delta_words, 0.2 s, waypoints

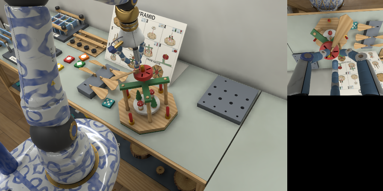R -80 593 742, 0 100 6, -35 -6 94, 30, tips 0 -24 147, 20 12 147, -20 12 146. Base. Camera 879, -6 72 69, 100 8 0

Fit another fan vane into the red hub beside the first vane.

R left 18 away 17 cw 4 open 5t500498500i503502500m498502500 B500500500
